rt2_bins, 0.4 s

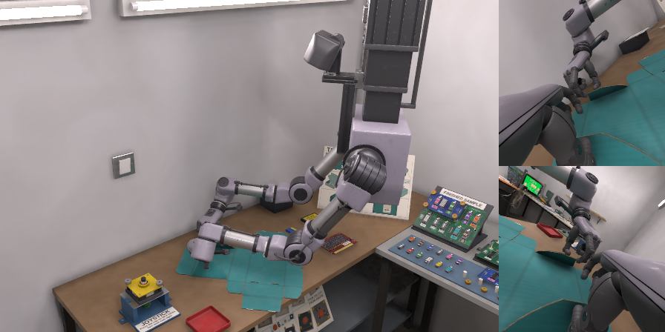R 584 -50 50, 3 34 -94, 31 89 34, 28, tips 15 17 108, 24 77 109, 5 43 74, -11 40 66, -27 38 60. L 577 56 51, 7 -34 -94, -42 84 -34, 27, tips 16 -19 107, 24 -77 110, 5 -44 75, -11 -40 67, -27 -37 59. Base. Camera 143 1550 1119, 16 -90 -40, -98 -18 2

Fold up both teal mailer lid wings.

0 128 135 113 165 115 127 173 128 126 129 128 128 128 128 128 128 128 128 128 128 128 128 129 120 113 93 111 130 174 127 129 128 128 128 128 128 128 128 128 128 128 128 128 128 128 128 128
